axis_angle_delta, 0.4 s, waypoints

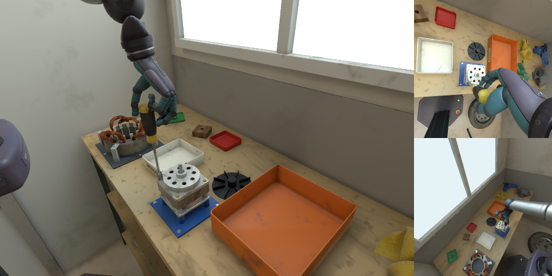R 419 -159 1126, -43 20 -88, 74 -48 -47, 43, tips 15 18 124, 24 77 125, 6 76 125, -10 41 66, -21 39 59. Base. Camera 221 -652 1360, 51 69 -51, 78 -62 -5

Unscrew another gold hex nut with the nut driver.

position: -0.2 -0.2 0.0; rotation: -0.01 0.00 -1.00 67.7; gripper: 4.4; thumb: 0.0 0.0 0.0; index: 0.0 0.0 0.0; middle: 0.0 0.0 0.0; ring: 0.0 0.0 0.0; little: 0.0 0.0 0.0
